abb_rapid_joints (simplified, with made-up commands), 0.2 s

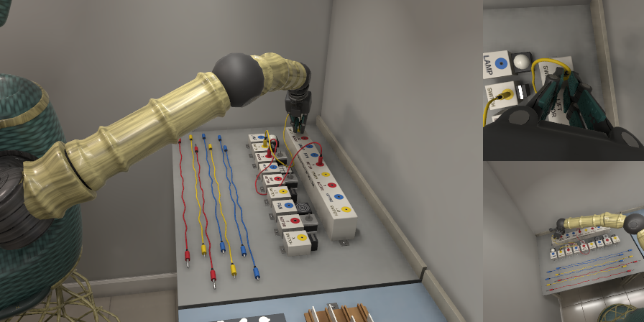R joints 113 1 50 63 -49 -46 -4, 964 169 112, 28 29 -91, 75 -66 3, 12. Torso joints 584. Base. Camera 175 -1055 810, 36 78 -51, 91 -42 1
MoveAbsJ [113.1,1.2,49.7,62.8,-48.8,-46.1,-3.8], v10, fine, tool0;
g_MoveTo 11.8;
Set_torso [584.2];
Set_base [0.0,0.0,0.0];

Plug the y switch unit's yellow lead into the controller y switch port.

MoveAbsJ [112.0,0.9,50.0,61.9,-49.4,-47.2,-3.8], v50, fine, tool0;
g_MoveTo 0.0;
Set_torso [582.3];
Set_base [0.1,0.0,0.0];
